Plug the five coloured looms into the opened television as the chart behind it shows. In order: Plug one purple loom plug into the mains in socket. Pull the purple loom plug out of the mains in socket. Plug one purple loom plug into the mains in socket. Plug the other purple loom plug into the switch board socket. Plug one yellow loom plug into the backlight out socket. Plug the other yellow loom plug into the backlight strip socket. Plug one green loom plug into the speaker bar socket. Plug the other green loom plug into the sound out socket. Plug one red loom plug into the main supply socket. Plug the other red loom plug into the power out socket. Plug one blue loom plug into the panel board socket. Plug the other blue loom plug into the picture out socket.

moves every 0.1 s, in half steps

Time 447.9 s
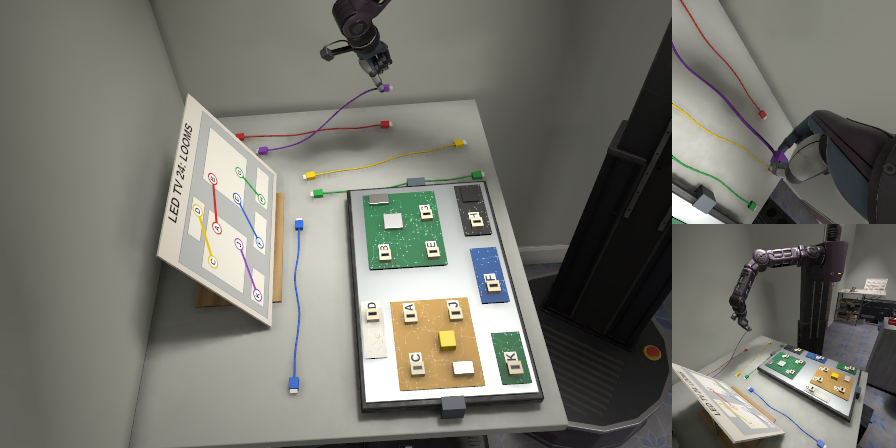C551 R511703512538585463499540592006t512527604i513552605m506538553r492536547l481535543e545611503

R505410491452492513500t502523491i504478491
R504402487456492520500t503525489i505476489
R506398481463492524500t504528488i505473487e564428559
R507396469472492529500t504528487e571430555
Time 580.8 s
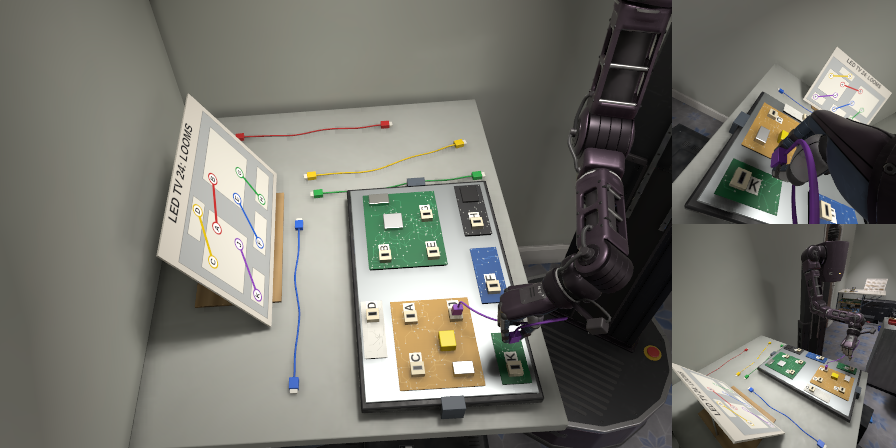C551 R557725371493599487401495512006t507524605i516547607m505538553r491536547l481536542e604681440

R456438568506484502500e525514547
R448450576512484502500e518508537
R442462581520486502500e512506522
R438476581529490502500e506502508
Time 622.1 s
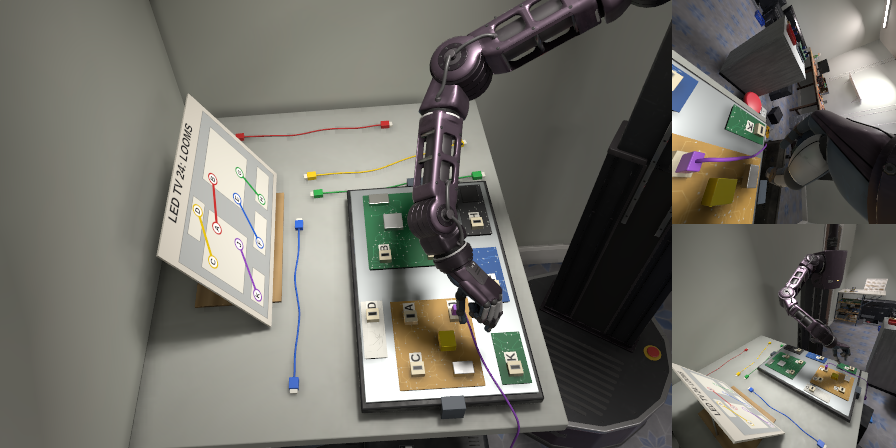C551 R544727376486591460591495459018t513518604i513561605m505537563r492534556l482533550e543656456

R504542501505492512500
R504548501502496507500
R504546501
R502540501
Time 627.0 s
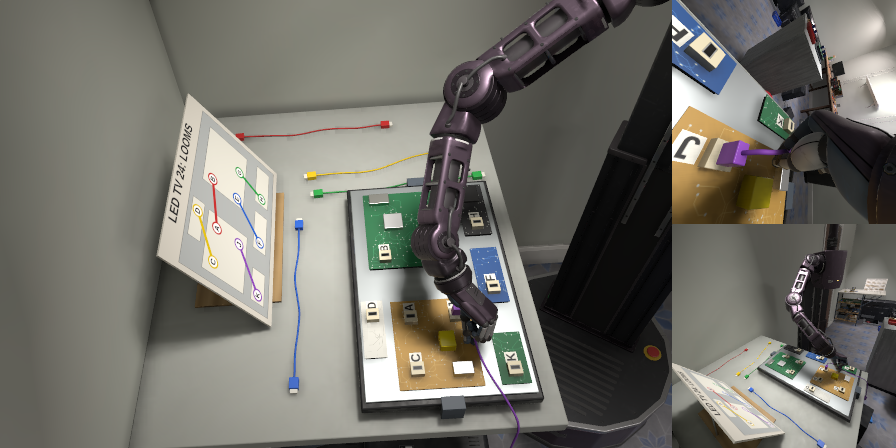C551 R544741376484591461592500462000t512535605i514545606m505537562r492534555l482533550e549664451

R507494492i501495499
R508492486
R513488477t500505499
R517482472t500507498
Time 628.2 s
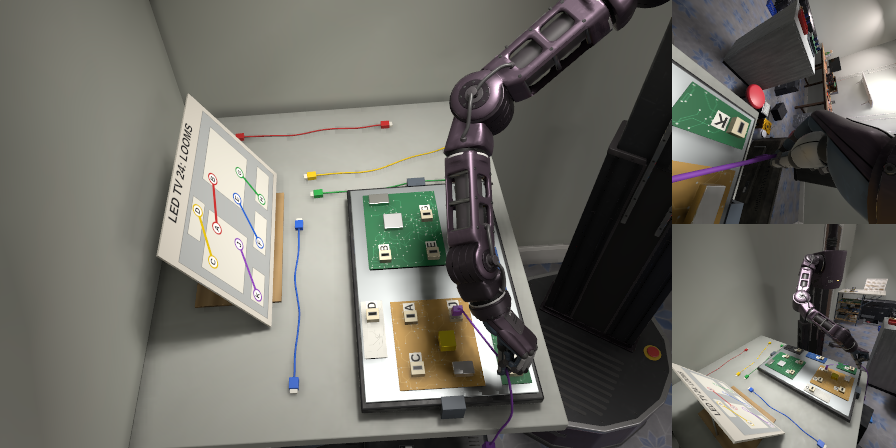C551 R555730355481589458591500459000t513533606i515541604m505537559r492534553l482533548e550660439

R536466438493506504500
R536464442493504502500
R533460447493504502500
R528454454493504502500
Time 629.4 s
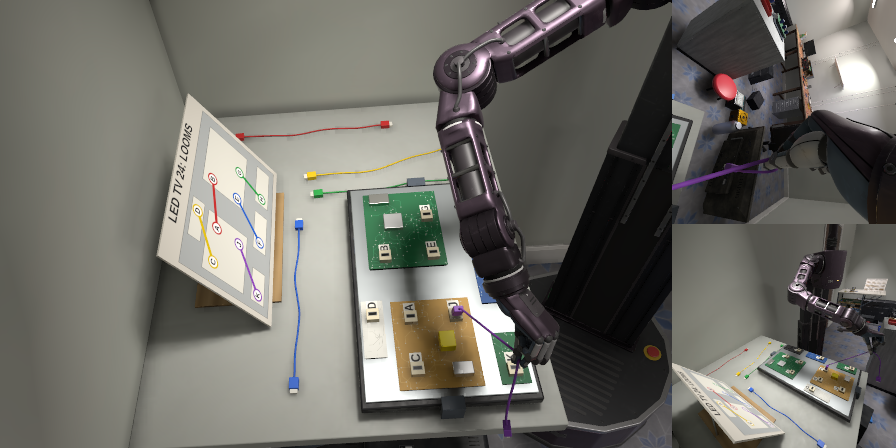C551 R554705349482586452581486444000t520527607i515540604m505537559r492534553l482533548e542649443

R433454528489524474500t493517496
R425460526489524474500
R419468526489524476500
R415474526488526478500
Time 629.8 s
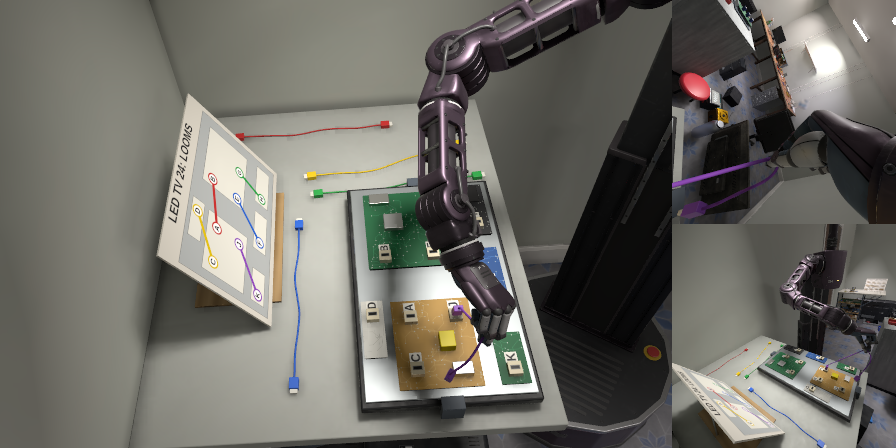C551 R539698355490585449567468433000t519531607i514541605m505537559r492534553l482533548e540650453

R418478530490528478500
R417480533491530481500
R421484541491530481500
R425484548493532483500
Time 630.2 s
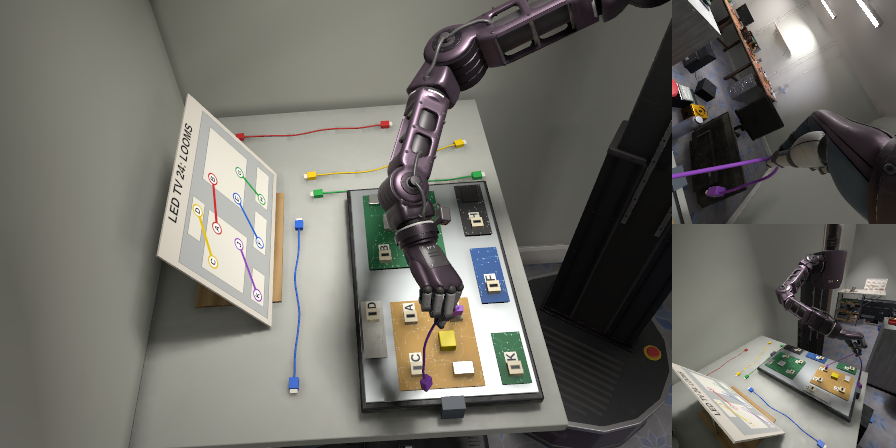C551 R523695362492584446547455424000t519531607i514541605m505537559r492534553l482533548e541651460

R431484556494534484500
R439488565496534486500
R447488572498534487500
R456488577501536490500
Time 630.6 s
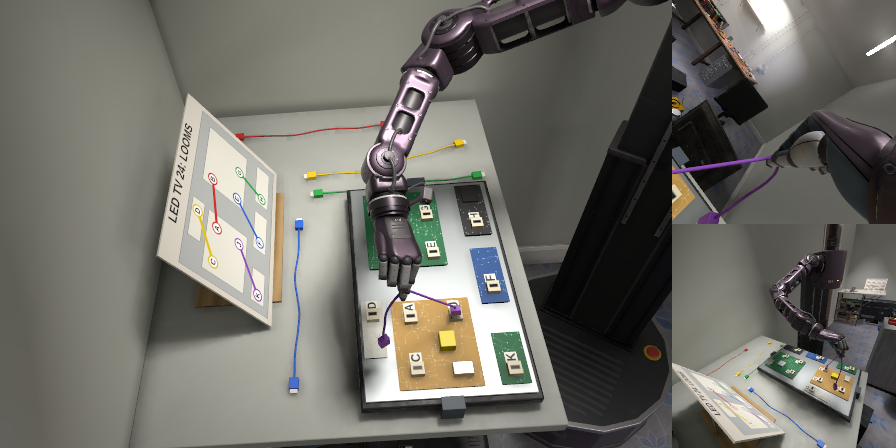C551 R511694374489583446524450417000t519531607i514541605m505537559r492534553l482533548e540650471

R463488581505536491500
R476496587509536492500
R489500586509534492500
R499500587511534493500
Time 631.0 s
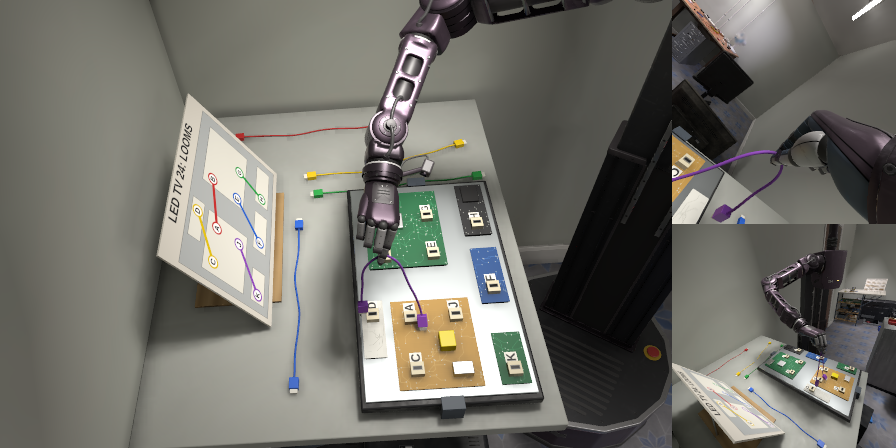C551 R504693392481587454499453412000t515536606i514544606m505537559r492534553l482533548e541641486

R506502585514534494500
R512504583514534494500
R517508580515534492500
R526512581516536488500
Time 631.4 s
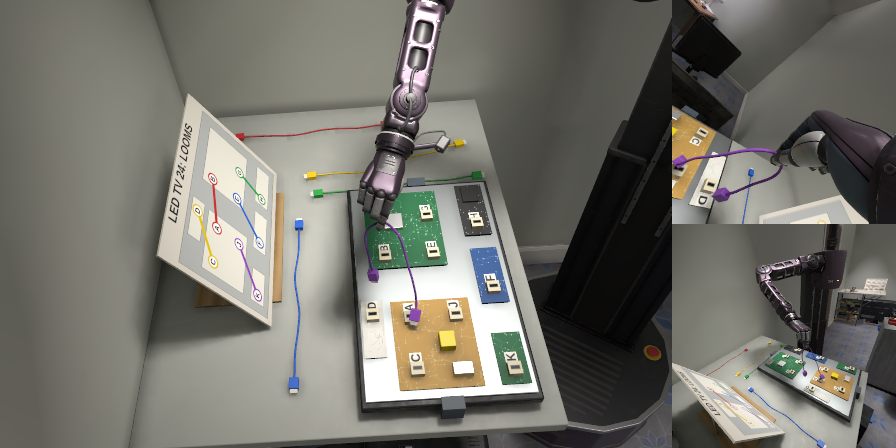C551 R506695410476591468474462411000t515536606i514544606m505537559r492534553l482533548e542627497

R531516578517536486500
R540522577517534484500
R543526572518532482500
R544528563516530482500
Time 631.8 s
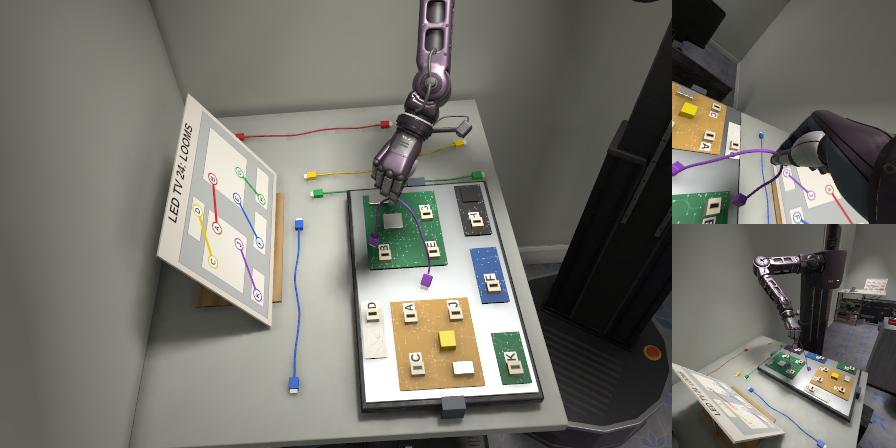C551 R513699426480597484450476417000t515536606i514544606m505537559r492534553l482533548e544618502

R545530559514530481500
R545530553510528480500e507492512
R541530546510524482500
R535526538509520484500
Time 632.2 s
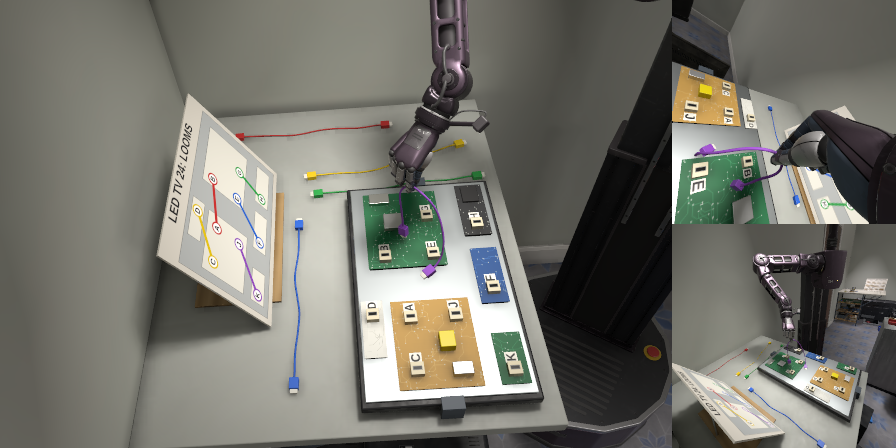C551 R522705438491599495432490428000t515536606i514544606m505537559r492534553l482533548e546616504

R528522531507516485500
R522518523505514489500
R517512513504508493500
R512508508504504495500
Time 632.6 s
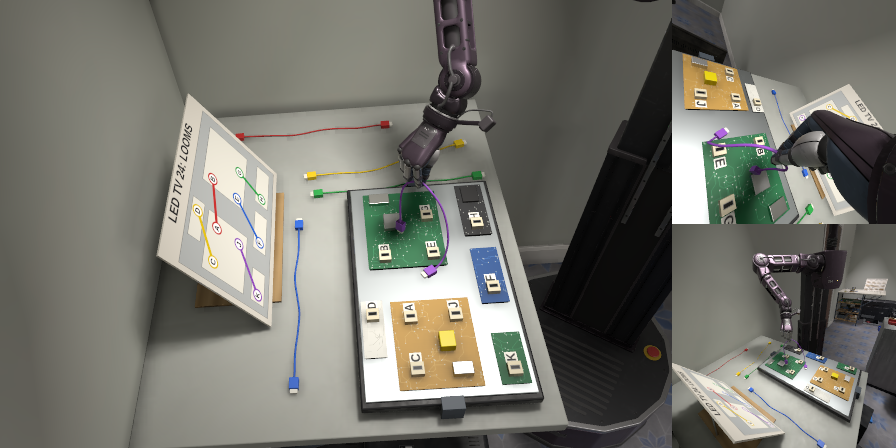C551 R527709444499600500425499434000t515536606i514544606m505537559r492534553l482533548e546616504

R507502504501502498500
hold
R501500498
hold
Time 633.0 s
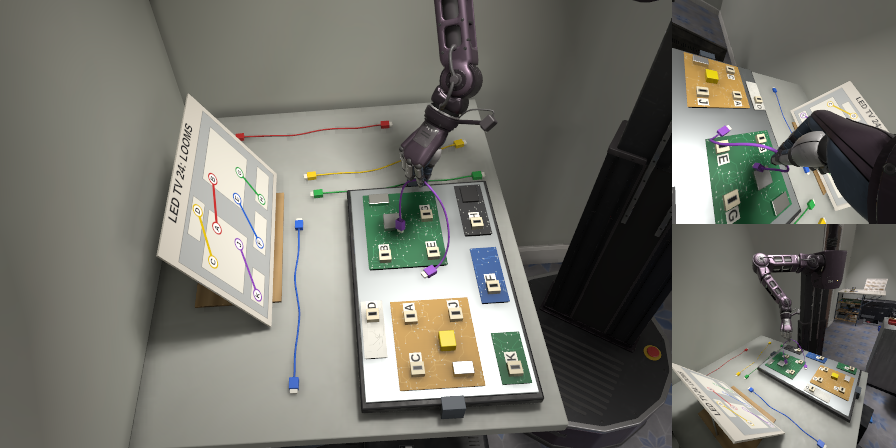C551 R527710445500600500424500435000t515536606i514544606m505537559r492534553l482533548e546615505

hold
hold
hold
hold
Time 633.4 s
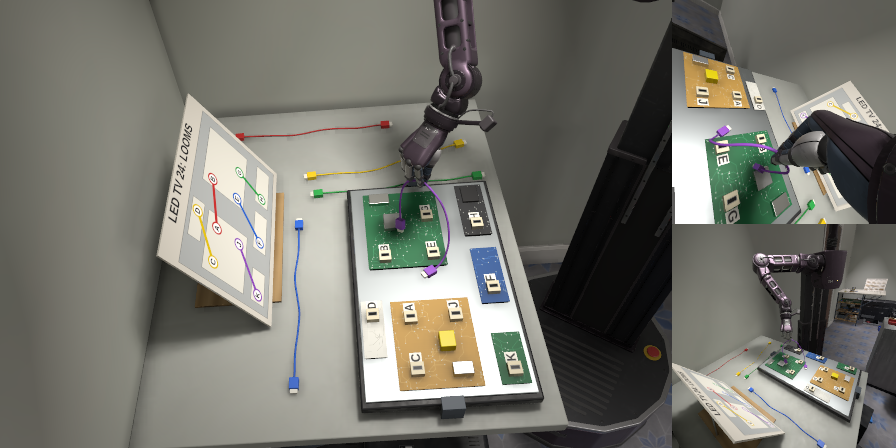C551 R527710445500600500424500435000t515536606i514544606m505537559r492534553l482533548e546616504

hold
hold
R501500496
hold
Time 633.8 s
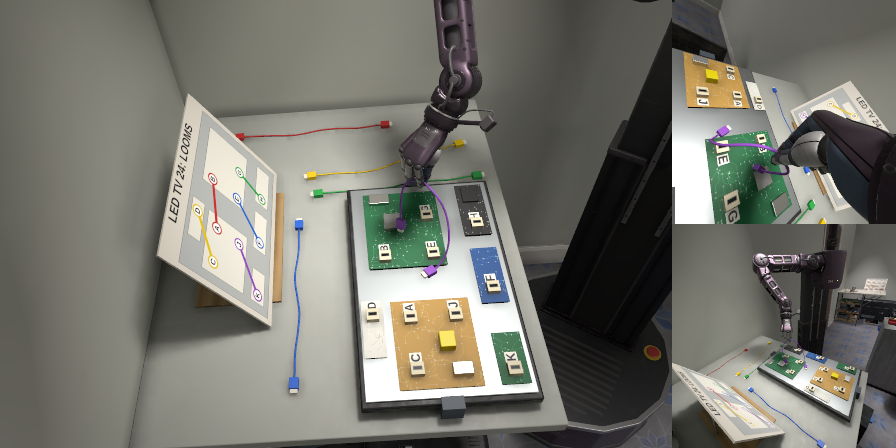C551 R527710444500600500424500435000t515536606i514544606m505537559r492534553l482533548e546616504

hold
hold
hold
hold
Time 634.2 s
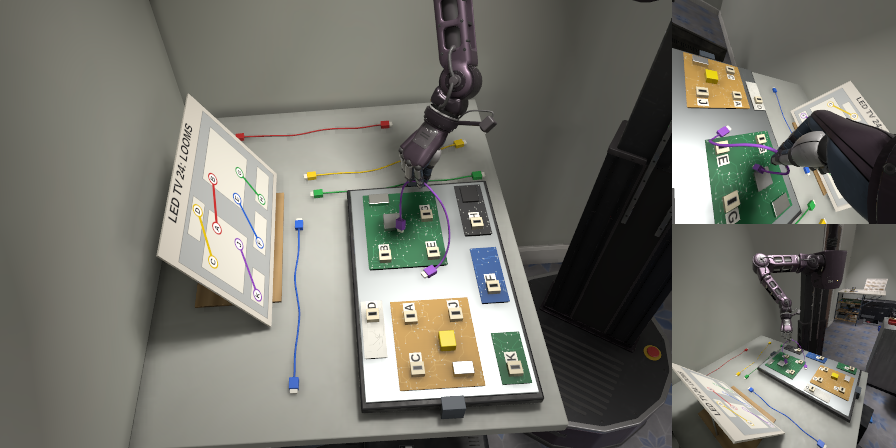C551 R527710444500600500424500435000t515536606i514544606m505537559r492534553l482533548e546616504

hold
hold
hold
hold
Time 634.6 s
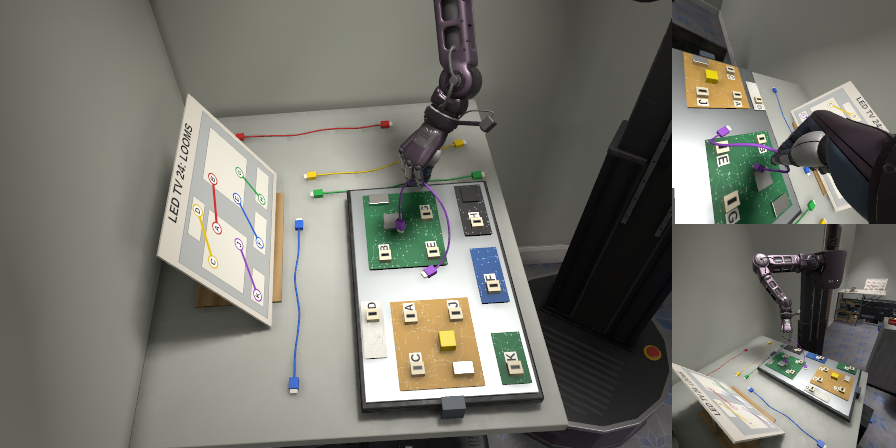C551 R527710444500600500424500435000t515536606i514544606m505537559r492534553l482533548e546616504

hold
hold
hold
hold
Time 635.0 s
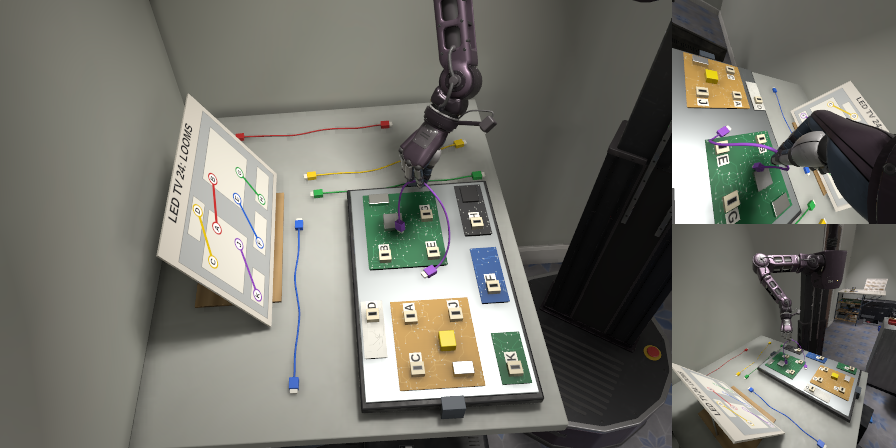C551 R527710444500600500424500435000t515536606i514544606m505537559r492534553l482533548e546616504

R504496499
R507492498
R509490497
R514490496
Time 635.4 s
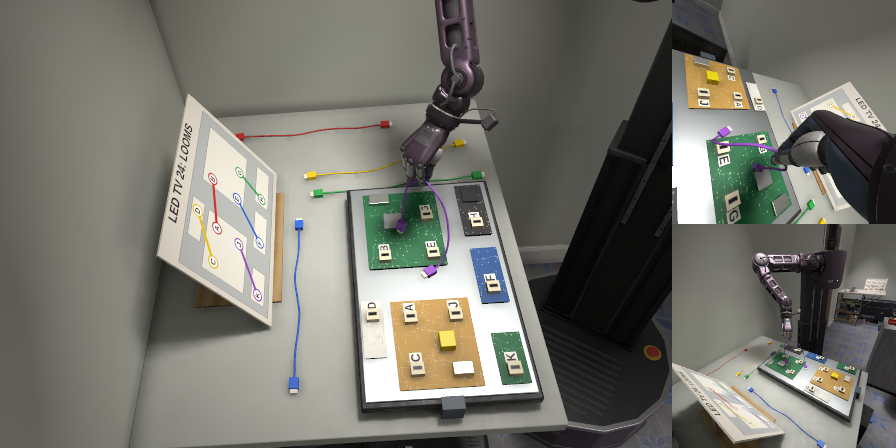C551 R528709444500600500424500435000t515536606i514544606m505537559r492534553l482533548e546615505

R516494496
R516498494
R512506489502502501500
R508514481504504501500
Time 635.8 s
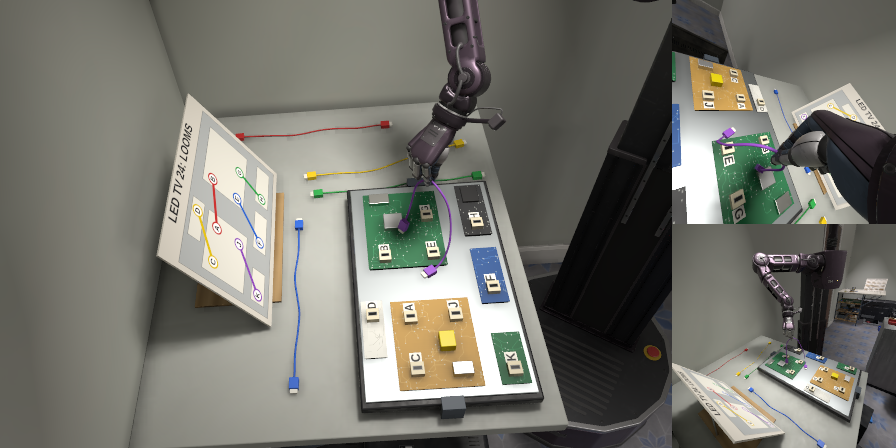C551 R531708443499600500424500435000t515536606i514544606m505537559r492534553l482533548e546615504

R496520472505508504500
R488522463507510504500
R481522452508514507500
R481524446510516507500
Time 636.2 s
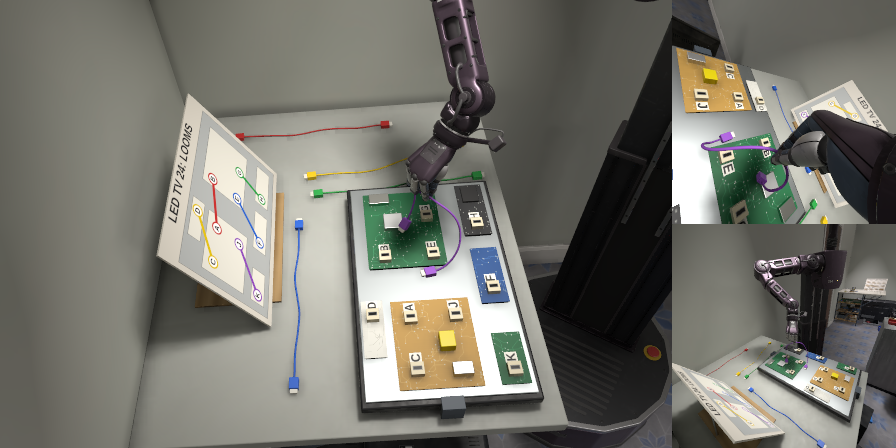C551 R529713437497600505419500441000t515536606i514544606m505537559r492534553l482533548e543625500

R479530444512518508500
R479534446514520508500
R478540447514522508500
R479544452512520508500
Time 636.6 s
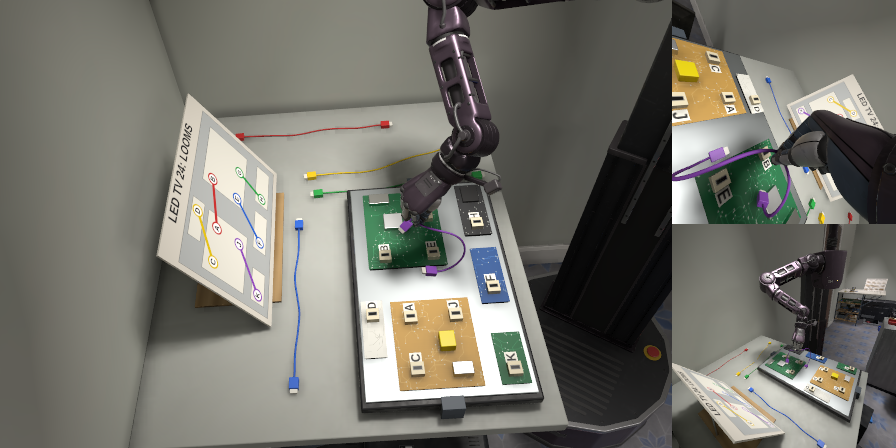C551 R524720426493599515412501453000t515536606i514544606m505537559r492534553l482533548e541641488

R479546458510518507500
R480546463510516507500
R480546469511514505500
R481544473511512505500
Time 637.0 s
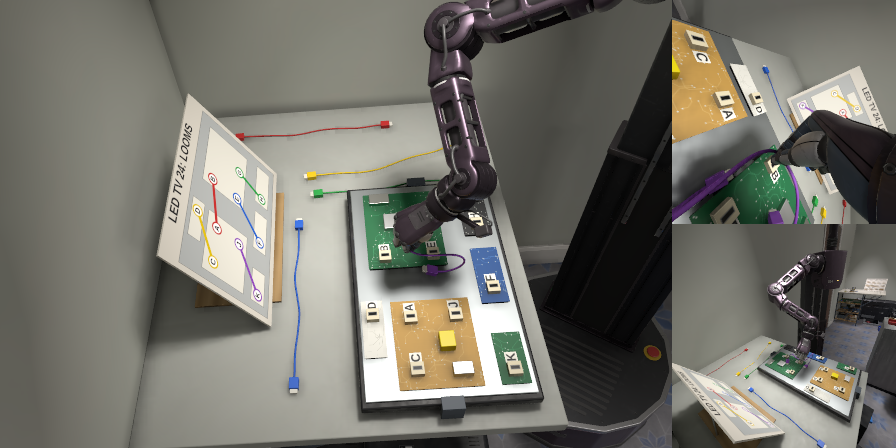C551 R519730418491597524407501464000t515536606i514544606m505537559r492534553l482533548e543653476

R484536478509510505500
R488528484505508504500e505520462
R493520489504506501500
R496510493
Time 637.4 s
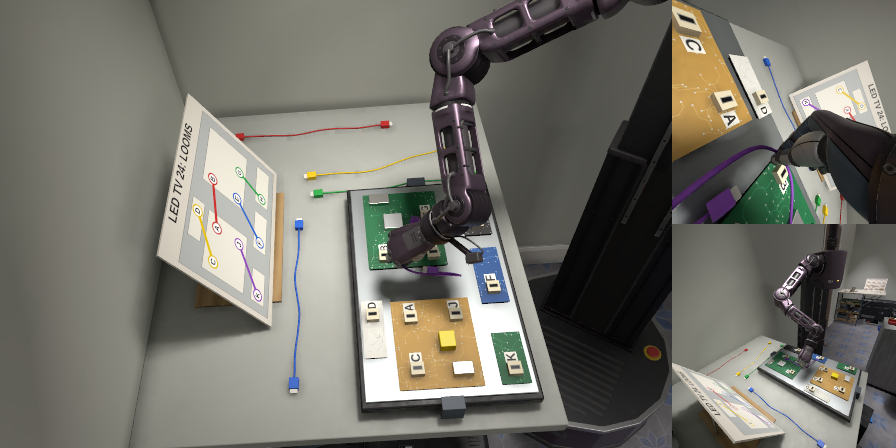C551 R516736415491595529405500470000t515536606i514544606m505537559r492534553l482533548e544658468

R501504498
R502500501499500502500
hold
hold
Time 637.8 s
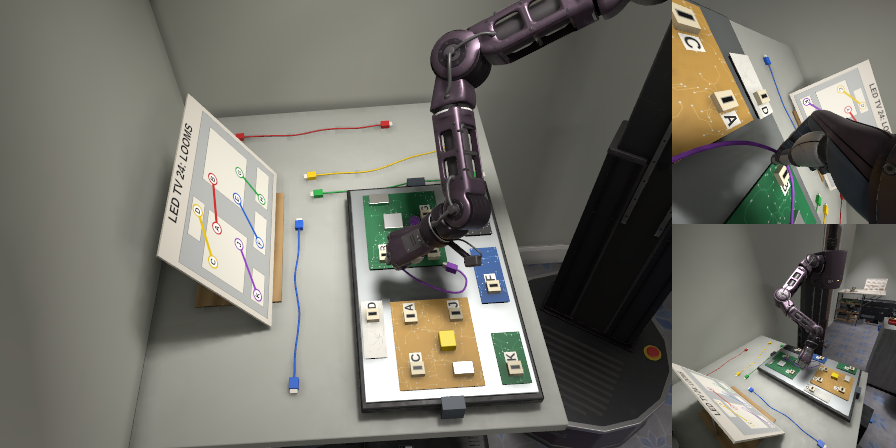C551 R516737415491595529405500470000t515536606i514544606m505537559r492534553l482533548e545659467

hold
hold
hold
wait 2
R502498501t498506498i500497499
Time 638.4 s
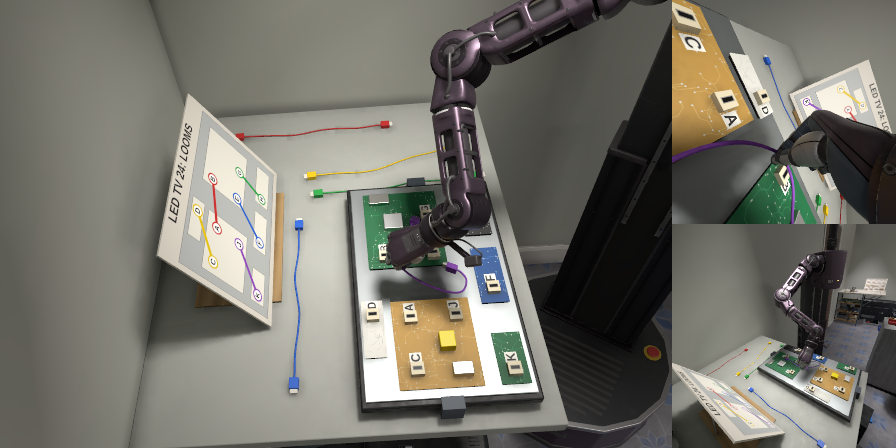C551 R516737415491595529405500470000t515536606i514544606m505537559r492534553l482533548e545659467

Rt498496500i500505500m500500501r500500501l500500501
Rt498485500i499513500m500500503r500500502
Rt498481499i499516499
Rr500500502l500500502
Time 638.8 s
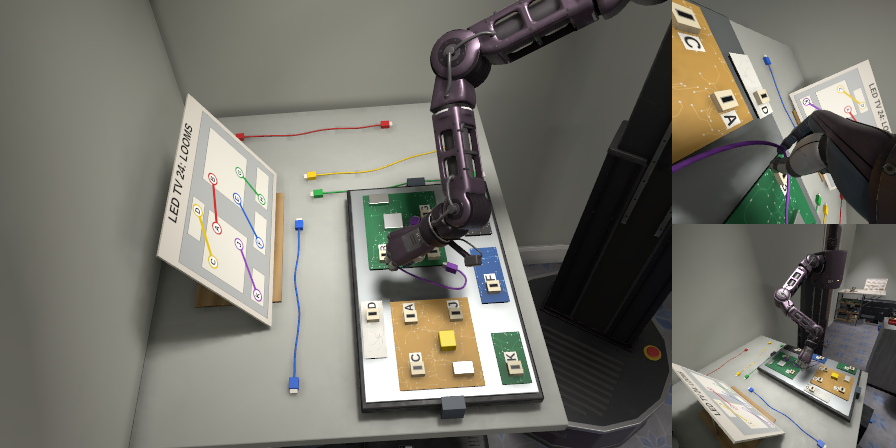C551 R516737415491595529405500470007t513526606i513554606m505537562r492534554l482533549e544658467

hold
hold
hold
hold
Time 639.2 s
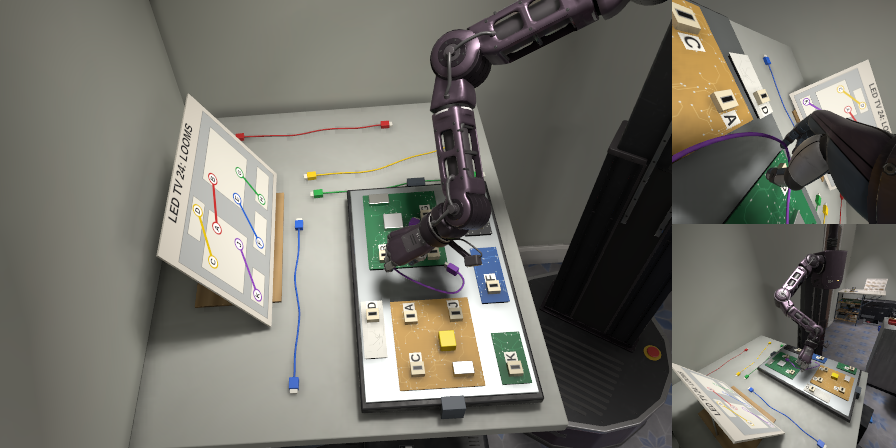C551 R516737415491595529405500470019t512518604i513561605m505537562r492534556l482533550e544658467

hold
R502502501
R502508501
R502510501
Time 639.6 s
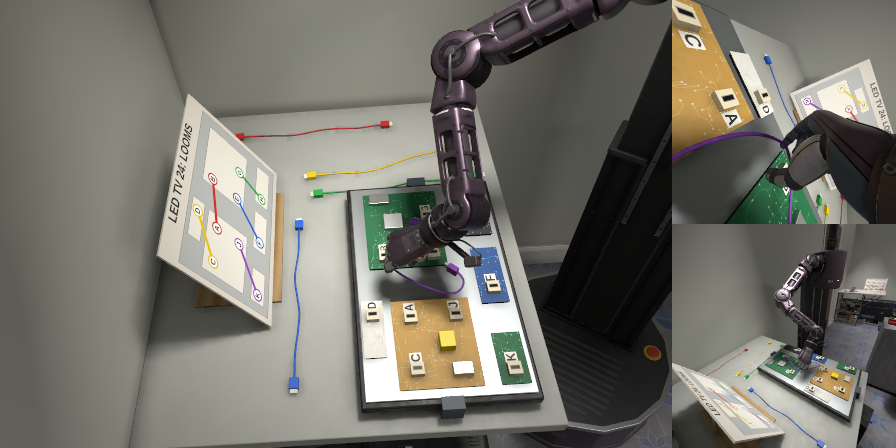C551 R516738415491595529405500470019t512518604i513561605m505537562r492534556l482533550e545659467

R502508499
R502504499
hold
R502496501
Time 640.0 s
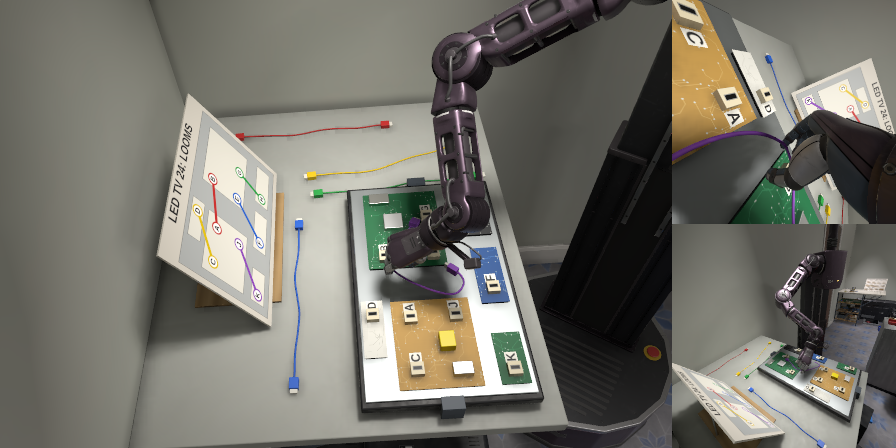C551 R516739415491595529405500470019t512518604i513561605m505537562r492534556l482533550e545660466

R502490501
R502480499
R501468496
R503452490
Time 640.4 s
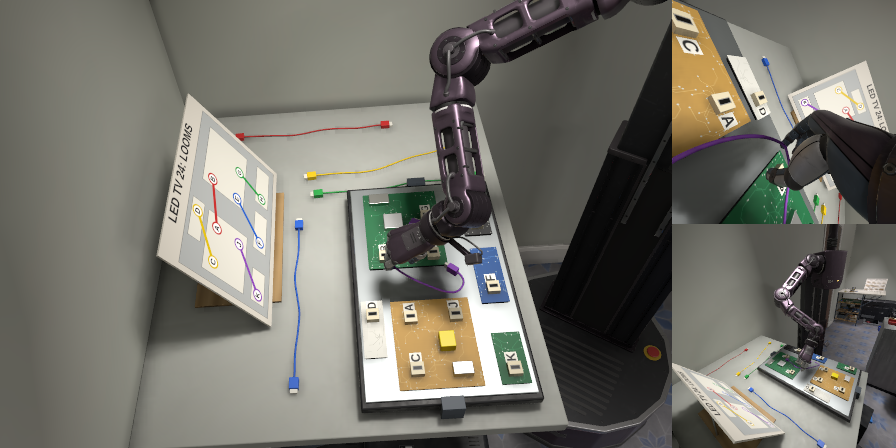C551 R516734414491595529405500470019t512518604i513561605m505537562r492534556l482533550e544658468

R507438483
R507434477e481464494
R508440475e470442474
R506450479e469436470
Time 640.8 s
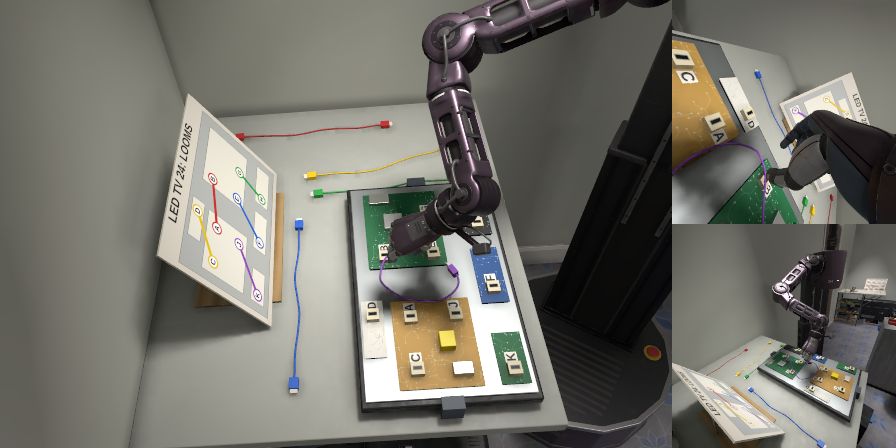C551 R517722410490595529405500470019t512518604i513561605m505537562r492534556l482533550e540650466

R504466487e478450475
R505480491e488472484
hold
hold
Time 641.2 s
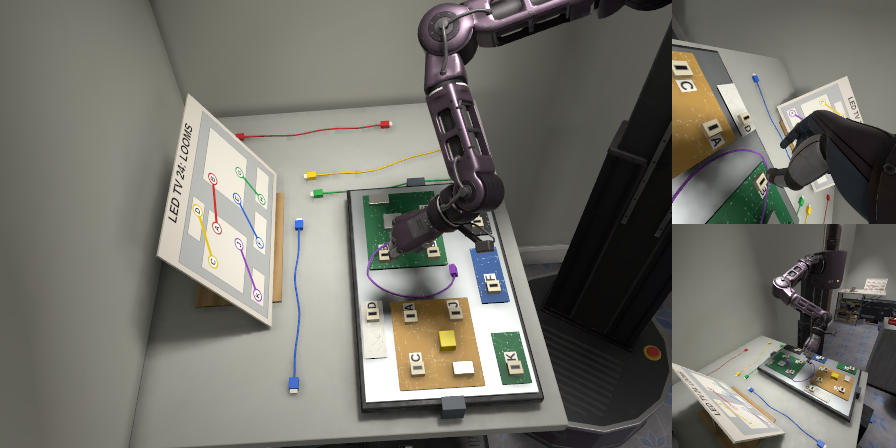C551 R517718409491595529405500470019t512518604i513561605m505537562r492534556l482533550e537643462

hold
hold
hold
R502494501e500494500
R502480501e500480500
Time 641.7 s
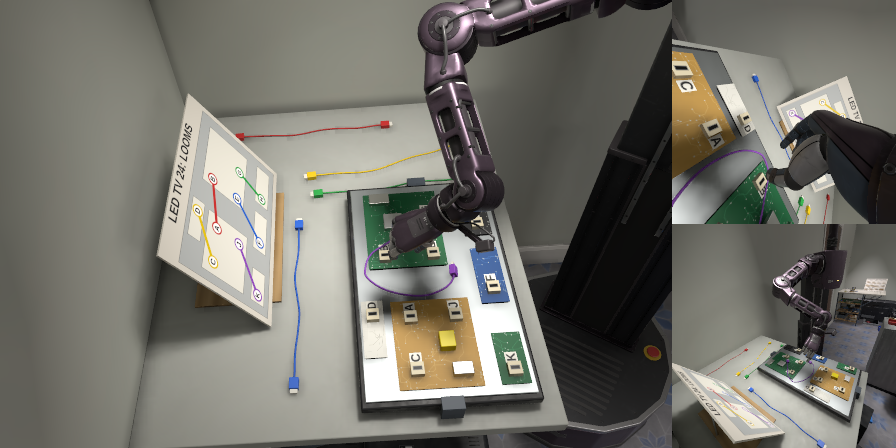C551 R517717409491595529405500470019t512518604i513561605m505537562r492534556l482533550e537643462

R502464501e500466500
R502452499e499456502
R502452499e499456502
R502460501e500460500
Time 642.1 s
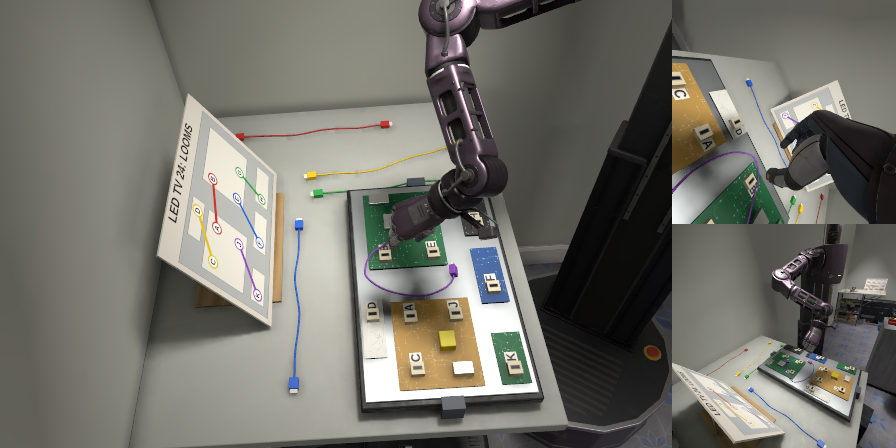C551 R517708408491595529405500470019t512518604i513561605m505537562r492534556l482533550e537635463

R502478501e501474498
Re501490496
hold
hold
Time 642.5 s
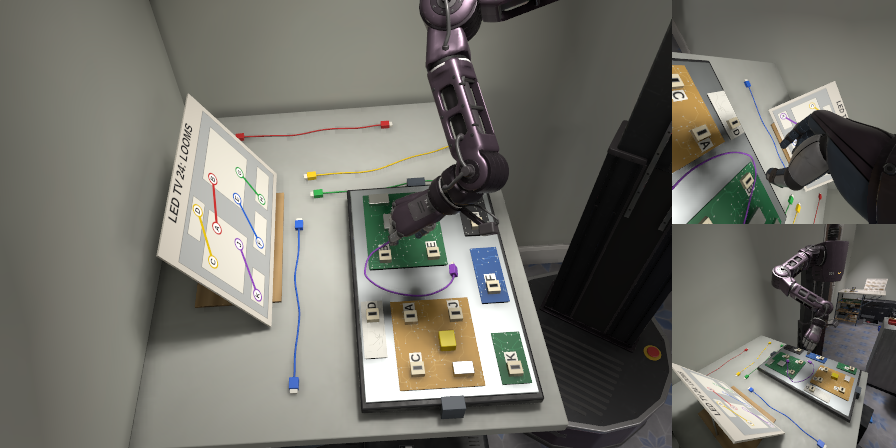C551 R517707409491595529405500470019t512518604i513561605m505537562r492534556l482533550e537632462

R506498502502504499500t500501500i500499500e497490491
R507496506507508498500t500504500i500498500r500500499l500500499e492474472
R507496511512516495500m500500498r500500498l500500498e488454457
R506494516517524493500m500499500r499500500l501500500e490448443
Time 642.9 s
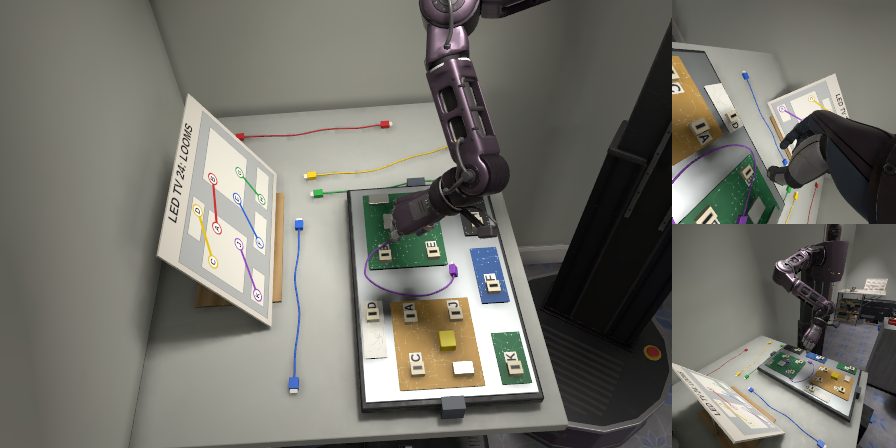C551 R518707410496593535403504478015t512521604i513560605m505537561r492534554l482533549e536627457

R505492525521532494500t500499500m500500501r500500501e495446434
R505492533523538494500r500500501e500454437
R502492540520542498500e502462451
R502494549515544500500e502472471
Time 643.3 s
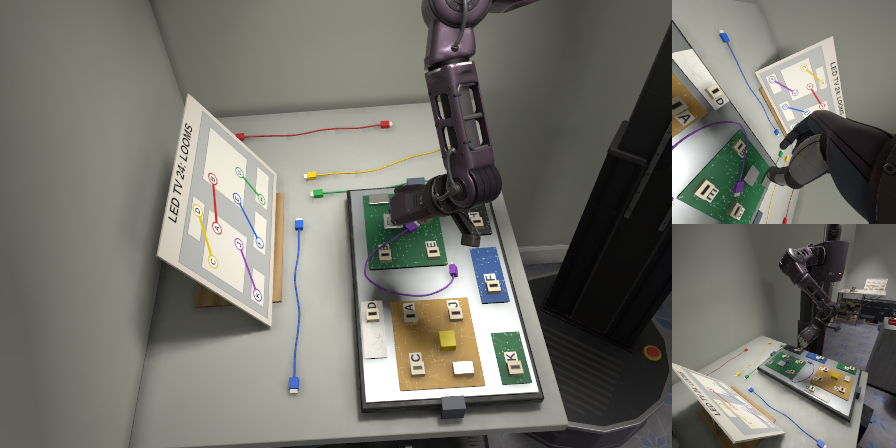C551 R519705418510588547400508506016t512520604i513560605m505537563r492534555l483533550e535617445

R504502557509542497500e499488496
R508512565507542492500
R510526564507542490500
R513536560507542490500
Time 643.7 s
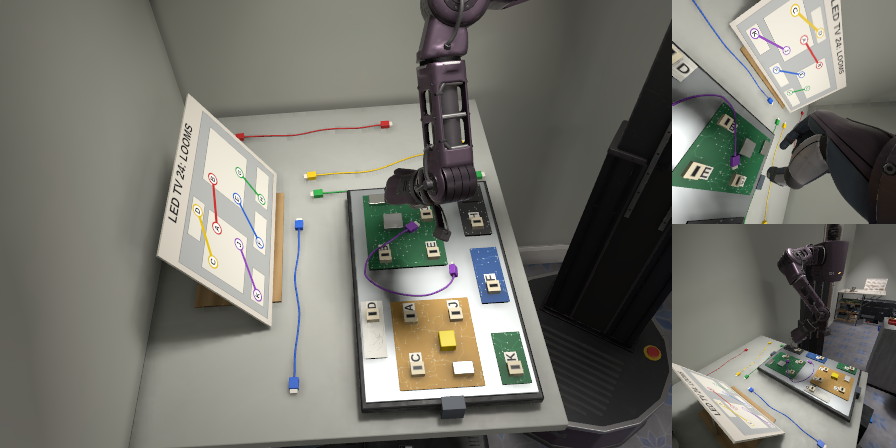C551 R521710432531584545409513539016t512519604i513560605m505537563r492534555l483533550e535619448

R515544553506542493500
R515548548506544500500
R511546539505542510500
R510548536504542516500
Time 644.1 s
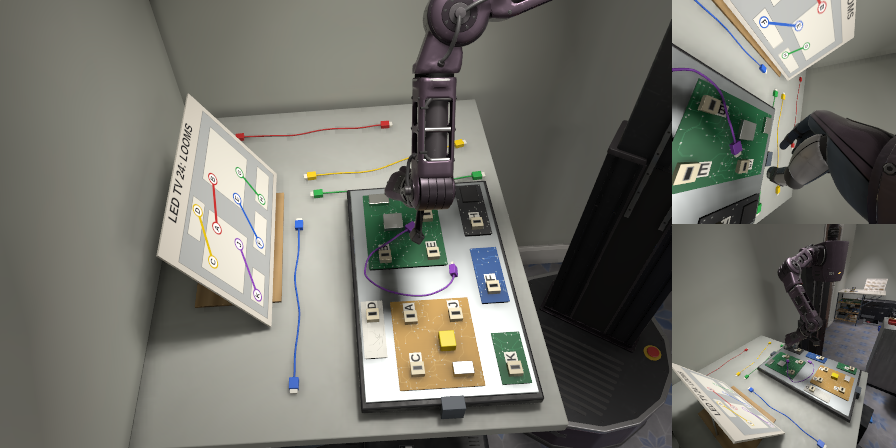C551 R523719440540583538422508563016t512519604i513560605m505537563r492534555l483533550e536625449

R507546531500538521500
R506548529500536521500e512532495
R506546523499528518500
R504546516498520514500
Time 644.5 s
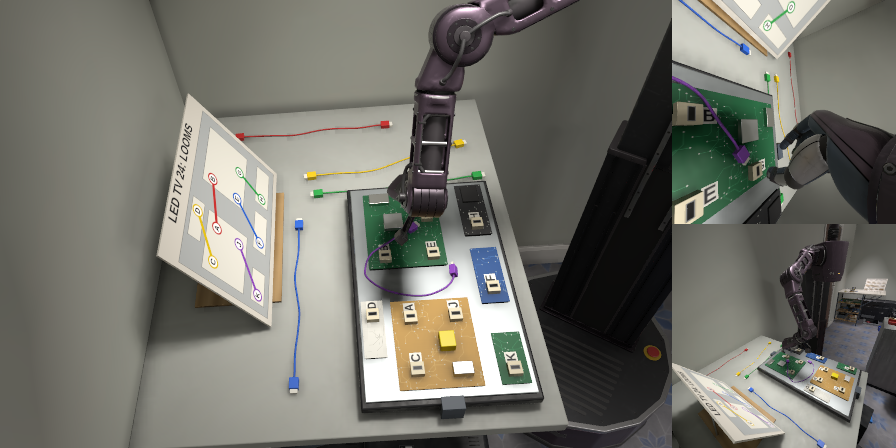C551 R524729445536589529439499579016t512519604i513560605m505537563r492534555l483533550e539632448

R504536507498510508500
R503526503499504504500
hold
R502502501
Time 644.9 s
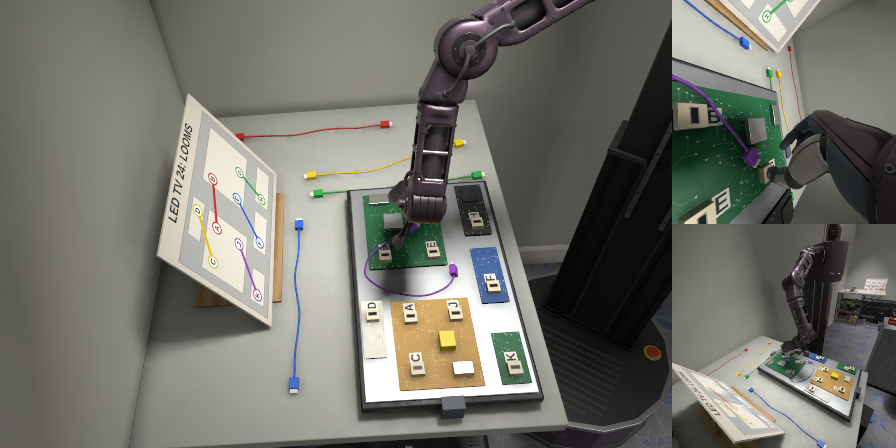C551 R524734446535590527441499581016t512519604i513560605m505537563r492534555l483533550e541637447

hold
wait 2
R502506501t500498500i500502500
R500516500499502498500
R501530498495502494500
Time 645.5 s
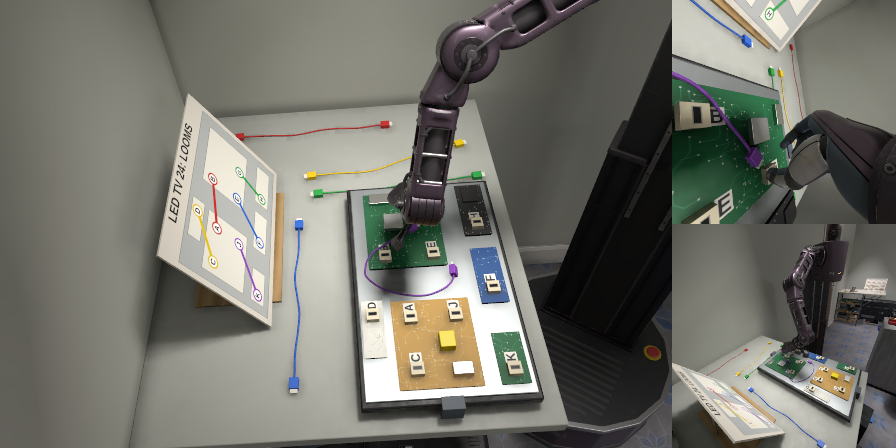C551 R523736446536589526442500582018t512518604i513561605m505537563r492534555l483533550e542639446

R501538498493502494500
R502540501495500494500
R502534501497500497500
R502524501
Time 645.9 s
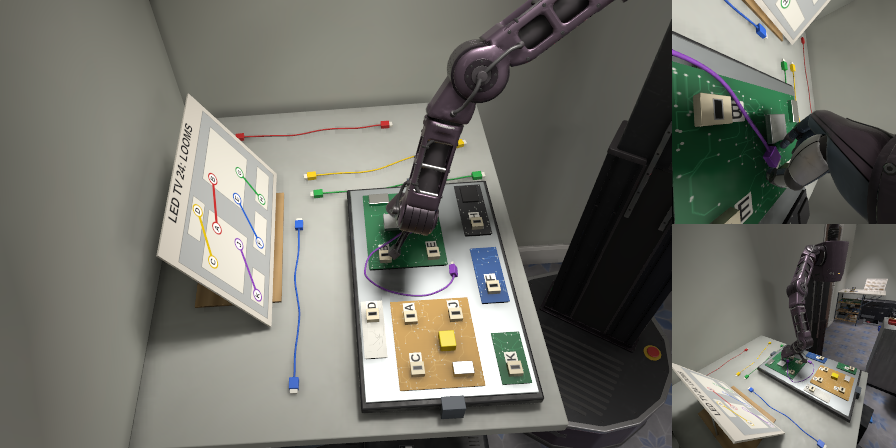C551 R523744446540589523443505582019t512518604i513561605m505537563r492534555l483533550e547647444

R502514501498500499500
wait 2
Ri501501501
Ri501502501
hold
R499500498
R499496498
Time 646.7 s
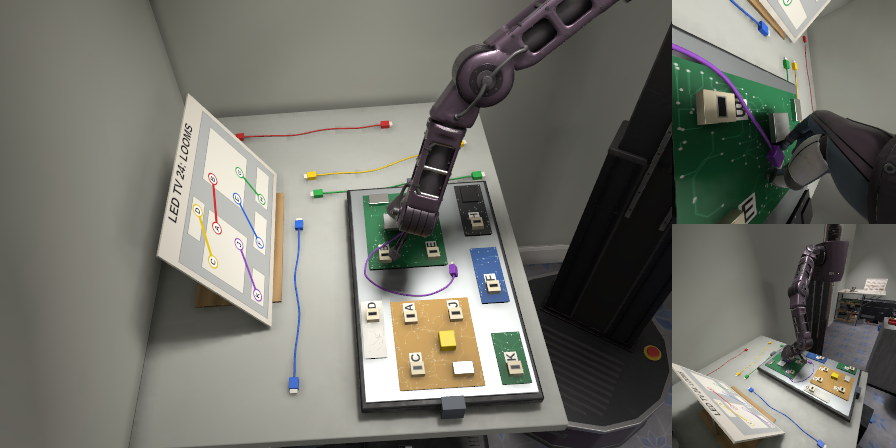C551 R524745446540589523443505582018t512518604i512560605m505537563r492534555l483533550e548649444

Ri501503501
hold
hold
hold
Rt501505500i501494500
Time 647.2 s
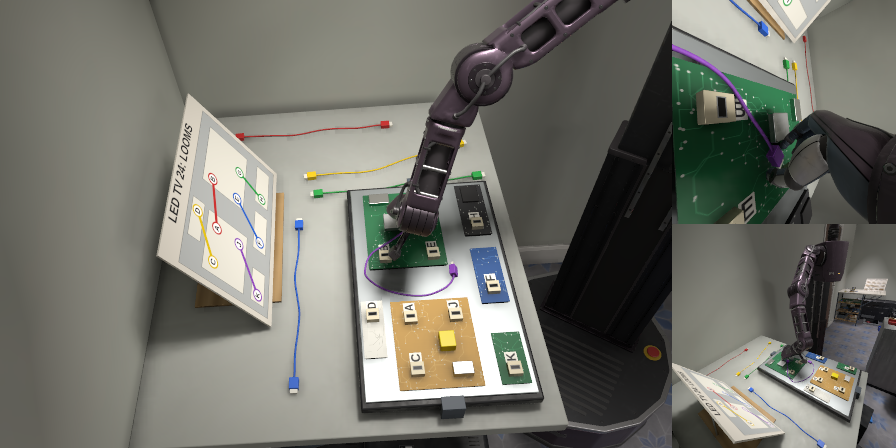C551 R524745445540589523443505582019t512518604i512561606m505537563r492534555l483533550e548648444

Ri500493500
Rt500505500i500492499
Rt500504500i501493499
Rt500504500i501493500
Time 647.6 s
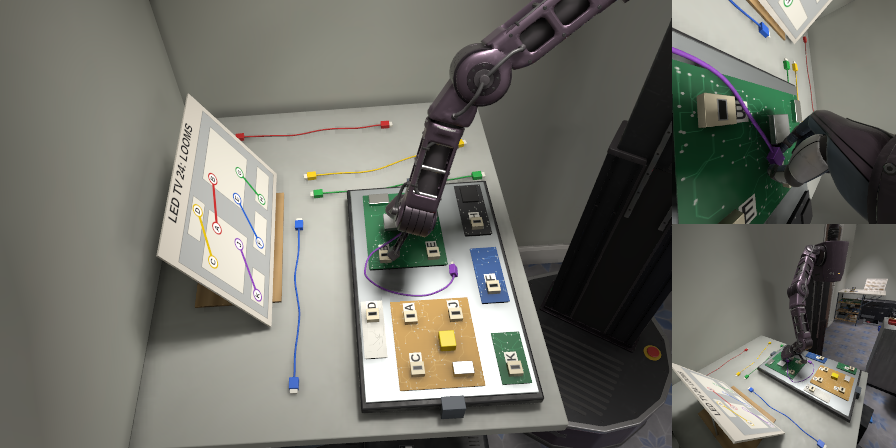C551 R523745445540589523443505582009t513523604i513553605m505537563r492534555l483533550e548648444

Rt500504500
Rt500503499i500497499m500500499
Rt501510497i502491496m500500498r500500498l500500498
Rt502517494i503485493m500500497
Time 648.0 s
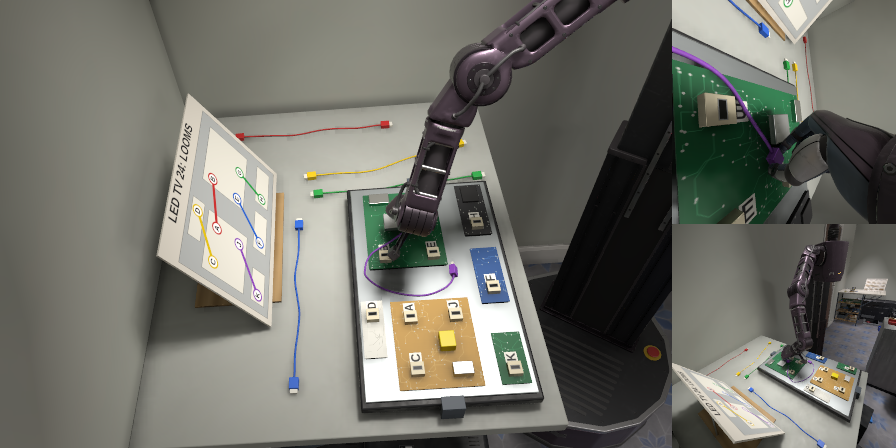C551 R523745445540589523442505582007t513524604i513551606m505537562r492534555l483533550e548648444

Rt502517494i503484493r500500497
Rt501518494i502483493m500500497l500500498
Rr500500498
Rm500500497r500500498l501500498
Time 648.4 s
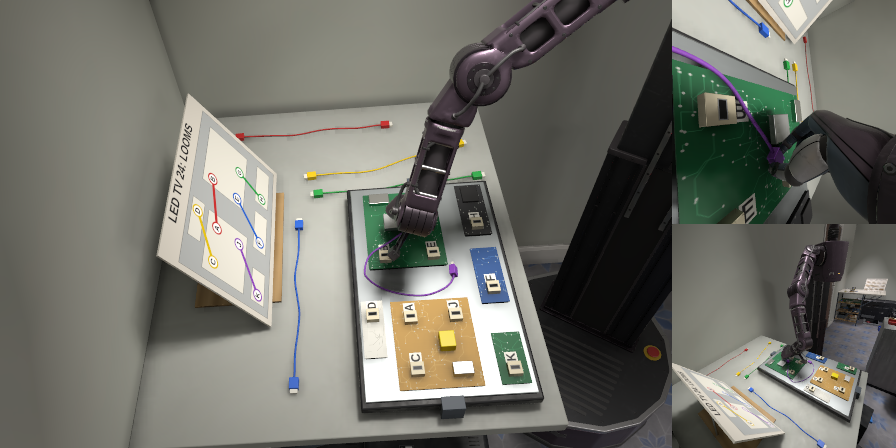C551 R523745445540589523442505582006t512525604i513550605m505537559r492534552l482533547e548648444

Rt502517494r500500498l501501498
hold
Rm500500497r500500498l500500498
R504496499
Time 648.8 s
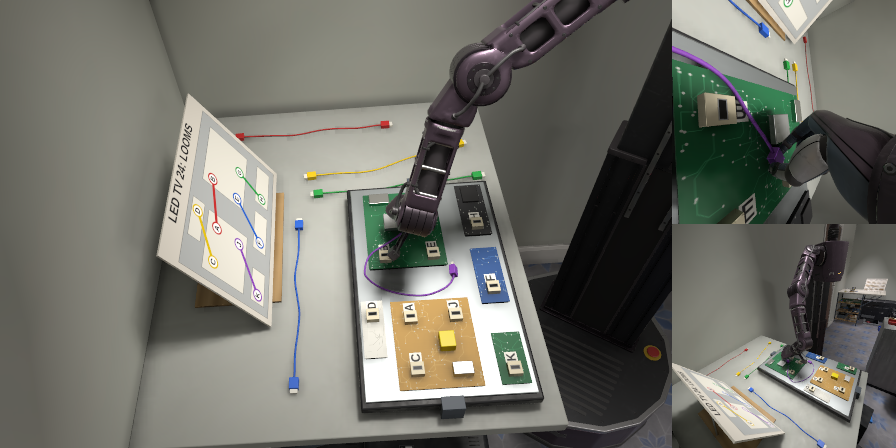C551 R523745445540589523442505582006t512525604i513550605m506537556r492534550l483534545e548648444

R505494497r500500498l500500498
R506494493m500500498
R510498488
R512500487m500501498r499501499l500501499
